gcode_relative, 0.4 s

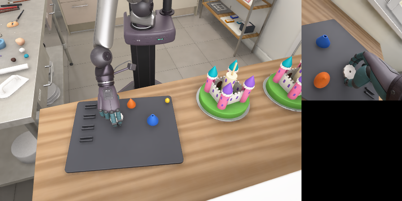R 640 -145 24, 0 0 -100, 99 10 0, 49, tips 15 12 125, 24 78 126, 6 75 125, -10 40 66, -21 39 60. Camera 1131 -51 678, -65 5 -76, 9 100 -1

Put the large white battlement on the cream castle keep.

G91 G1 X-0.3 Y-0.2 Z0.1 A0.0 B0.0 C0.0 S44.4
M100 (index) 0.2 -6.9 0.2
